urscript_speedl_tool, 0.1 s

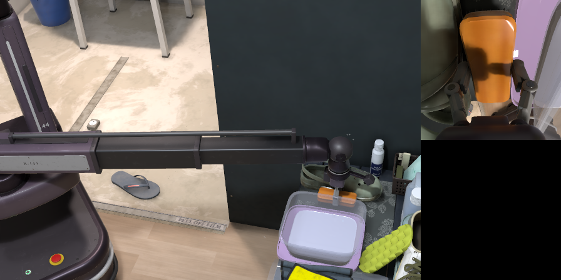R 254 1416 1286, 0 100 0, -33 0 -95, 45. Camera 1463, -6 67 74, 100 9 0

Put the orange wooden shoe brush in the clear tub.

speedl(in_tool([-0.001, 0.001, -0.104, 0.00, 0.00, 0.00]), a=5)
rq_move(126)
